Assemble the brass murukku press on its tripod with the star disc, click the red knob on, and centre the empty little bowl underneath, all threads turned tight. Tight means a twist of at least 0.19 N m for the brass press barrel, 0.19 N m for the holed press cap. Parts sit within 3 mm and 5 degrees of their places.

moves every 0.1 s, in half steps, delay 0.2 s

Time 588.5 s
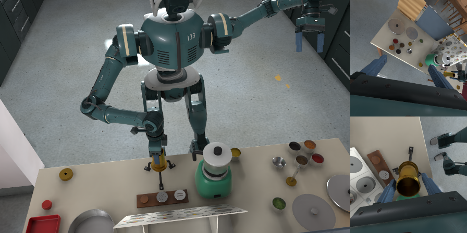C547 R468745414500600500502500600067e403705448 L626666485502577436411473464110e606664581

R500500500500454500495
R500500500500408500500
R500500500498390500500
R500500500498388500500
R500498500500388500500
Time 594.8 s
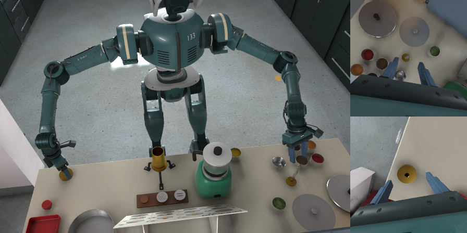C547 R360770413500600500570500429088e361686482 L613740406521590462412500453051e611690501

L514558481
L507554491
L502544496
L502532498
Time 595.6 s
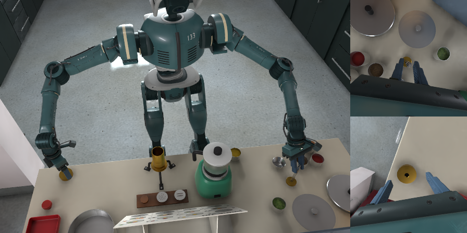C547 R360770413500600500570500429088e361686482 L616755403521590462412500453025e607696498

L500498500500500500474
hold
hold
L500500500
hold
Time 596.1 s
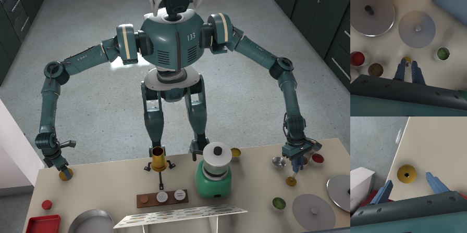C547 R360770413500600500570500429088e361686482 L616755403521590462412500453012e607696498

hold
L500498500
L500482500
L500462500
L500450498
L500452500
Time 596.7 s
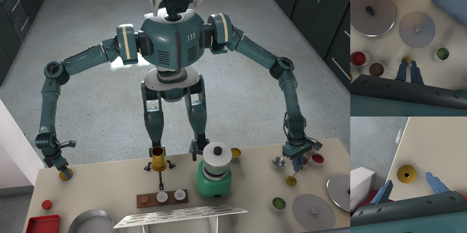C547 R360770413500600500570500429088e361686482 L616753403521590462412500453011e607696498

L500468500
hold
hold
hold
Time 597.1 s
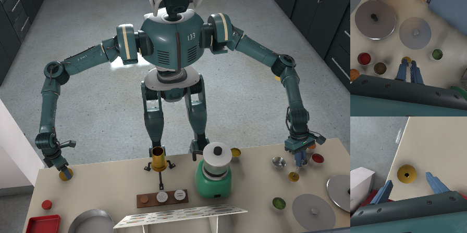C547 R360770413500600500570500429088e361686482 L616745403521590462412500453011e609692498

L477486510500506500500
L450474520502512500500
L425462528502516500500
L413458532504518502500
L407456534504522502500
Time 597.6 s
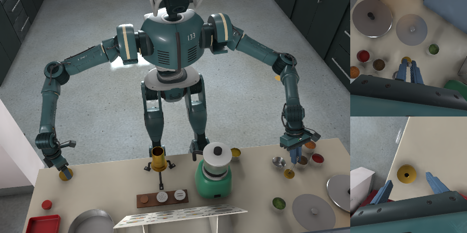C547 R360770413500600500570500429088e361686482 L609742405518591462409501458011e610692500

L407454534502522500500
L405456532502522500500
L403458532504522502500e499484490
L403458532502522502500
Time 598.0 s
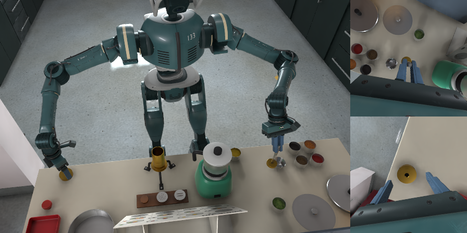C547 R360770413500600500570500429088e361686482 L589732412512591461404501472011e612689502

L403458532502522500500
L401460531502522500500
L401462529502520502500
L399464527500522502500
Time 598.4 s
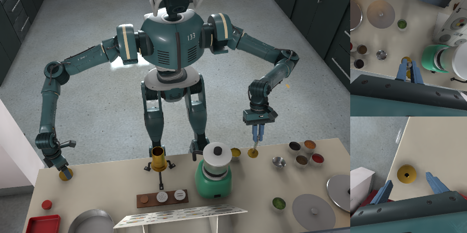C547 R360770413500600500570500429088e361686482 L569724419505592461401501488011e611687500

L399468525500522502500
L398470523500522500500
L396474519500522500500
L394476515500522502500
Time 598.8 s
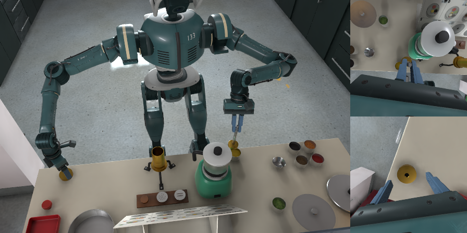C547 R360770413500600500570500429088e361686482 L547716425498592461400500504011e606686491

L395480509500520502500
L393482503498520502500
L394484499498522502500
L392486494498522502500
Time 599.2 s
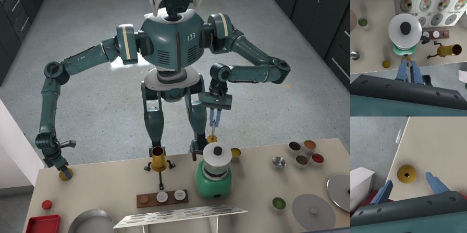C547 R360770413500600500570500429088e361686482 L524712428492592462402500520011e595685479

L392486492496522502500
L393488488496522502500
L395490487496522502500
L395490485496520502500
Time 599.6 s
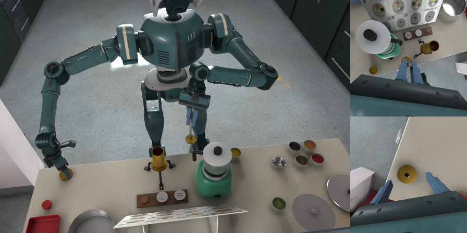C547 R360770413500600500570500429088e361686482 L501709426485591462407499536011e580683467

L399492483496520502500
L417492485498516502500
L443494489498512502500
L470496495
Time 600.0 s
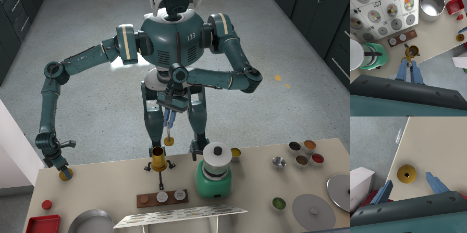C547 R360770413500600500570500429088e361686482 L479708423479590463413500549011e562681460

L492498499498502500500
hold
hold
hold
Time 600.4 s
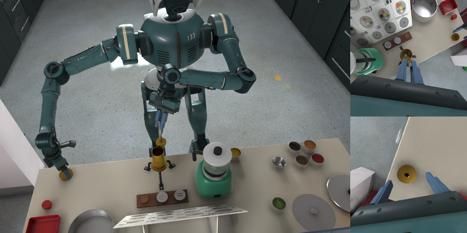C547 R360770413500600500570500429088e361686482 L473707422477590463415500553011e555680459

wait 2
L490502479
L479506462
L479510462
L486512475
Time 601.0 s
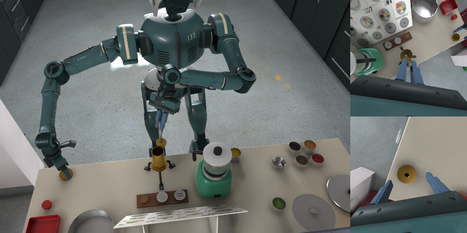C547 R360770413500600500570500429088e361686482 L472707420477590463415500553011e554680459

L493514487
L496516496
L500518500
L500516502
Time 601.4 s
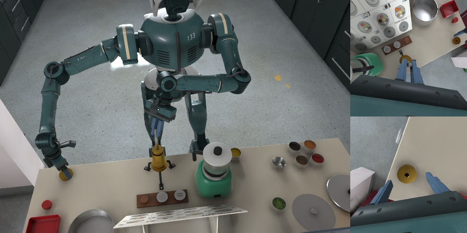C547 R360770413500600500570500429088e361686482 L469710414477590463415500553011e550680458

L500510500
hold
hold
hold
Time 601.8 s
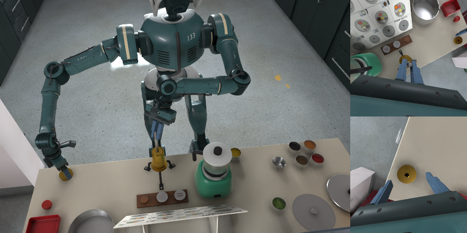C547 R360770413500600500570500429088e361686482 L469714414477590463415500553011e550682459

L500526500
L500554500
L500572500
L500568502
L500556502
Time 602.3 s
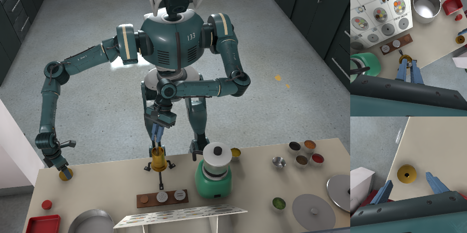C547 R360770413500600500570500429088e361686482 L469720414477590463415500553011e551685459

L500540500
L500528500
L500520502
L500510500
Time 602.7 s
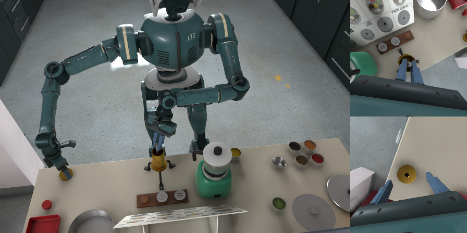C547 R360770413500600500570500429088e361686482 L469732414477590463415500553011e551691460

hold
hold
hold
L500508500500500500521
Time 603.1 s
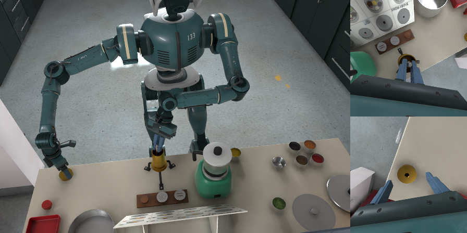C547 R360769413500600500570500429088e361686482 L469734414477590463415500553011e552692461

hold
L500508500
hold
hold
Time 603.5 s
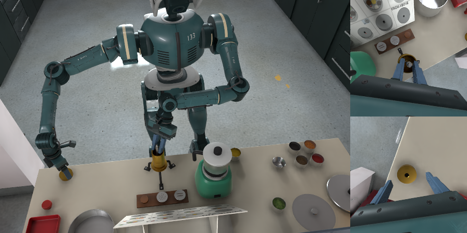C547 R360770413500600500570500429088e361686482 L469735414477590463415500553026e552693461

hold
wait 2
R498518504500500500486
R495536508
R497542506
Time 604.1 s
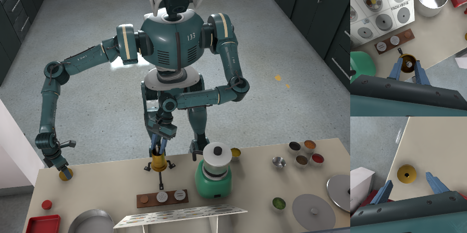C547 R360770413500600500570500428088e361686482 L469735414477590463415500553032e552693461

R498536502
R498528502
R500522502
R500512500
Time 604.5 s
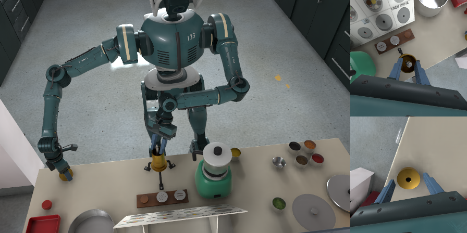C547 R359778414500600500570500429074e362689481 L469735414477590463415500553032e552693461

hold
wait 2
R500500500500500500475
hold
hold
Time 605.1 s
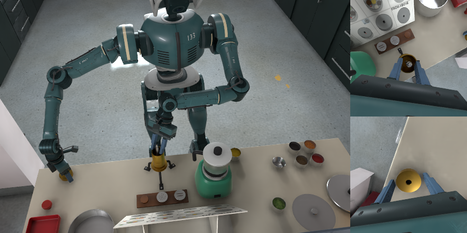C547 R359780414500600500570500429074e363690480 L469735414477590463415500553032e552693461

hold
hold
hold
R500490500
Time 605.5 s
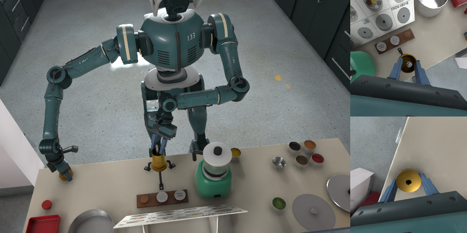C547 R359780414500600500570500429059e363690480 L469735414477590463415500553032e552693461

R500472500
R500456500
R500450500
R500460500
R500480500
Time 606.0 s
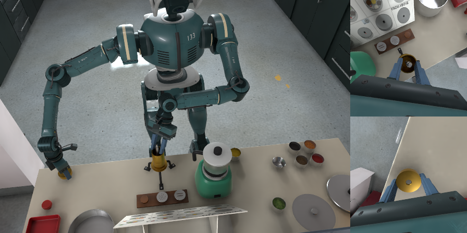C547 R359775414500600500570500429059e362688481 L469735414477590463415500553032e552693461

hold
hold
L503470506
L509446511
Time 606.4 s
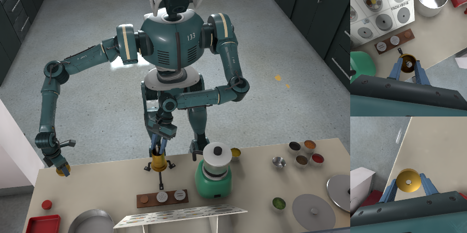C547 R359770414500600500570500429059e361685483 L469735414477590463415500553032e552693461

L507456509e511462493
Le507460493
L500498500500500500540e508462495
L513488509501502510540e534486503
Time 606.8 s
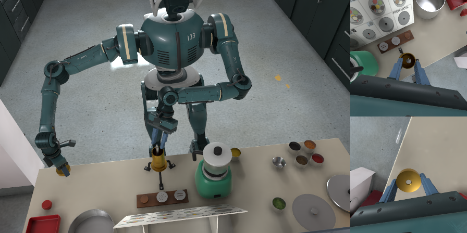C547 R359770414500600500570500429059e361685483 L470728416477590463415500553032e553688460

L528474523502506524540e569516516
L538484527503510538540e594546532
L538500525502512546500e602564549
L542512528500510550500e605570565
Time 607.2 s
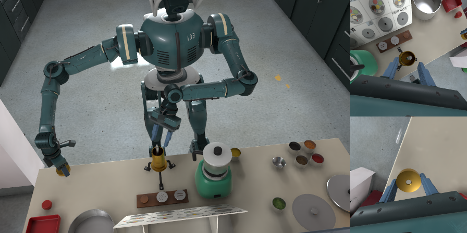C547 R359770414500600500570500429059e361685483 L473725418469588464416493554054e561685461

L550516530500508550500
L563518534500504550500
L575520533497500552500
L590526532494492550500
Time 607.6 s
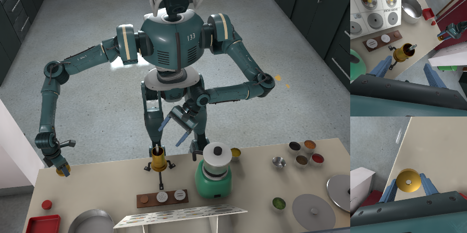C547 R359770414500600500570500429059e361686483 L482726424438571467428465560085e583699474

L602530529488484545500
L604530523483476537500
L603530515482470526500
L604532509481466514500
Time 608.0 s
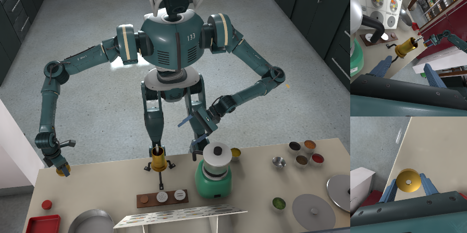C547 R359770414500600500570500429059e361686483 L502731431419543460441445559085e603709501

L614536506478462498500e535466581
L608536504479466486500e538434544
L588530500484474478500e531428511
L573526496488478475500
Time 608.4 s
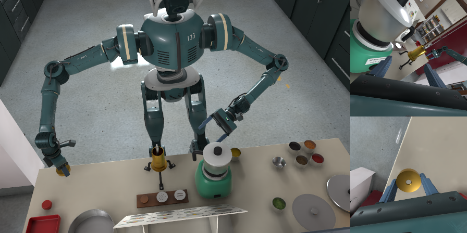C547 R359770414500600500570500429059e361685483 L525738433428527435433447552085e613706524

L564524498490482473500
L573528496491478467500
L589532492492472459500
L601536491500468460500
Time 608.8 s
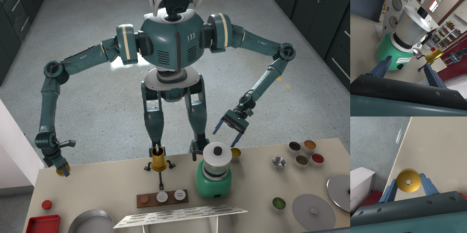C547 R359770414500600500570500429059e361685483 L542744433446530422417465544085e617694526

L603538491511466467500
L601540489522462480500
L600540487527458492500
L600538485528454498500
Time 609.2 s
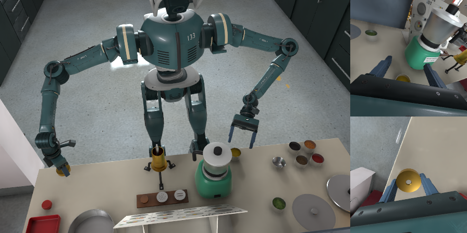C547 R359770414500600500570500429059e361685483 L563751432475542413403490523085e619689527

L600538483528452498500
L600538483528450498500
L598536483526448496500
L588530482520454496500e490498453
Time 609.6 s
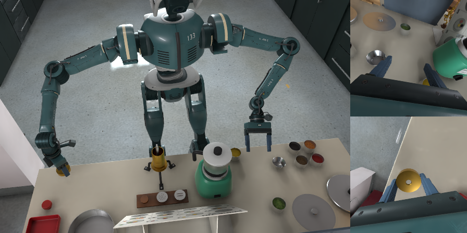C547 R359770414500600500570500429059e361685483 L584760428505559420401492488085e619686523

L572524484514462495500
L545514492508474497500
L516506497
hold
